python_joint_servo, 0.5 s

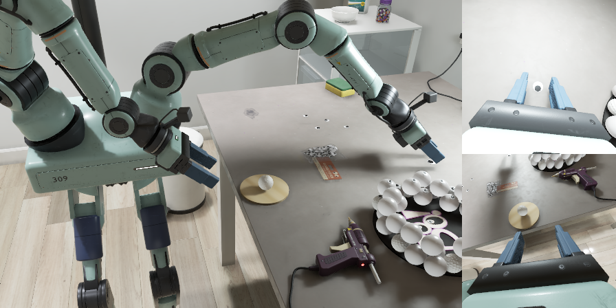R joints -50 39 -5 131 143 26 -4, 192 226 105, 11 76 -64, 99 -13 1, 64. L joints 67 41 -8 74 142 6 45, 139 844 31, 20 71 -67, 96 -27 0, 44. Torso joints 288. Camera 953 92 635, -82 20 -53, 23 97 0
right.servo_j([-0.865, 0.678, -0.091, 2.292, 2.496, 0.451, -0.066])
right.gripper.move(0.064)
left.servo_j([1.173, 0.722, -0.147, 1.293, 2.480, 0.107, 0.778])
left.gripper.move(0.044)
torso.move(0.288)

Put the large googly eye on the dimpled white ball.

left.servo_j([1.153, 0.760, -0.177, 1.267, 2.498, 0.120, 0.784])
